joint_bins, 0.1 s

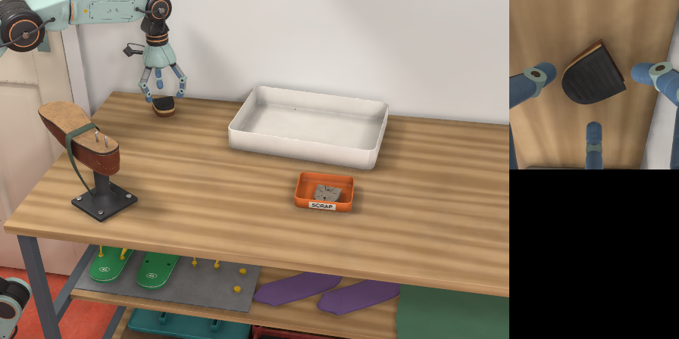R joints -44 59 34 -7 80 -13, 483 478 61, 0 0 -100, 54 84 0, 79, tips 0 -48 147, 41 24 147, -41 24 146. Torso joints 199. Base. Camera 1073 -1098 912, -17 81 -56, 98 20 -1

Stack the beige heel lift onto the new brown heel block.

129 129 130 128 125 127 132 128 132 128 125 126 128 131 126 128 128 128 128 128
